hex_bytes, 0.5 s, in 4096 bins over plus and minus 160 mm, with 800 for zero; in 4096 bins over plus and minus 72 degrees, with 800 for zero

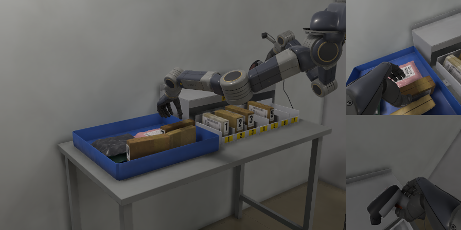R 500 398 2104, -40 90 17, 30 -4 95, 37, tips 15 17 124, 21 69 125, 4 70 125, -13 69 122, -28 67 109. L 6 504 1598, 28 94 22, 63 -1 -78, 50, tips 15 -14 125, 21 -79 125, 4 -80 125, -12 -81 121, -27 -82 109. Base. Camera 1461, 0 30 95, 100 1 0

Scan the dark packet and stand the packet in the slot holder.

7FC8017FE800800800C328008008008008008008008008008008008008008008007DC7FD7FD80480081D793800800800800800800800800800800800800800800800800800800
